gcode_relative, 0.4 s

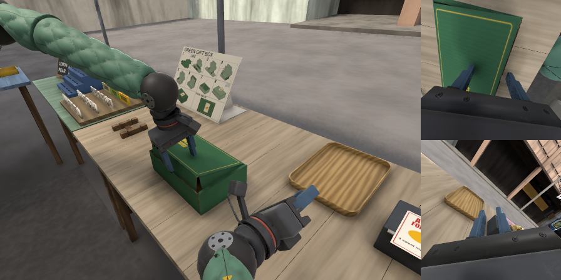R 846 -335 167, 100 -1 -1, 0 -58 81, 24. L 770 -8 118, 15 0 -99, -99 1 -15, 70. Base. Camera 504 -481 513, 52 66 -53, 76 -64 -5

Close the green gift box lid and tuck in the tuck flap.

T1 G91 G1 X24.1 Y-83.1 Z1.1 A-16.9 B-0.1 C0.8 S23.6
T2 G91 G1 X-3.8 Y0.3 Z-27.1 A0.1 B4.0 C0.0 S69.6
